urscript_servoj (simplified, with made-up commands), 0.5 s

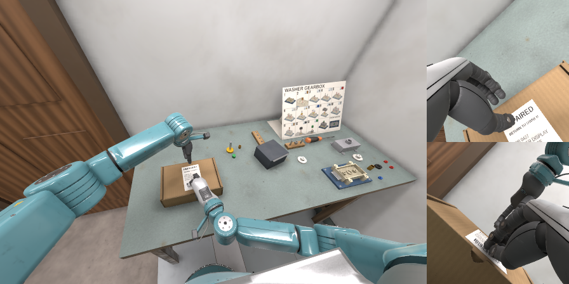R joints 19 23 -70 103 119 54 -92, 438 -7 85, 68 19 -71, 68 19 70, 0, tips 14 46 120, 24 47 124, 5 51 124. L joints 70 4 -75 66 43 -82 65, 543 0 123, -27 -3 -96, -96 -9 27, 27, tips 15 -26 125, 21 -68 125, 4 -68 125. Torso joints 370. Base. Head -12 45. Camera 127 -18 628, 69 -15 -71, -22 -98 0
right: servoj([0.3339, 0.3968, -1.2276, 1.8013, 2.0768, 0.9419, -1.6045])
right: rq_move(255)
right: set_thumb([0.014, 0.046, 0.120])
right: set_index([0.024, 0.047, 0.124])
right: set_middle([0.005, 0.051, 0.124])
left: servoj([1.2157, 0.0739, -1.3082, 1.1538, 0.7525, -1.4251, 1.1330])
left: rq_move(183)
left: set_thumb([0.015, -0.026, 0.125])
left: set_index([0.021, -0.068, 0.125])
left: set_middle([0.004, -0.068, 0.125])
set_torso([0.370])
set_base([0.000, 0.000, 0.0000])
set_head([-0.2177, 0.7886])

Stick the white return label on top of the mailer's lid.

right: servoj([0.2990, 0.6164, -1.1618, 2.1138, 2.2591, 1.0101, -1.7424])
right: rq_move(85)
right: set_thumb([0.013, 0.006, 0.123])
right: set_index([0.024, 0.085, 0.126])
right: set_middle([0.004, 0.085, 0.125])
left: servoj([1.2063, 0.0935, -1.3356, 1.2167, 0.7138, -1.4278, 1.1892])
left: rq_move(178)
left: set_thumb([0.015, -0.025, 0.125])
left: set_index([0.021, -0.069, 0.125])
left: set_middle([0.004, -0.068, 0.126])
set_base([0.000, 0.000, 0.0001])
set_head([-0.2197, 0.7889])
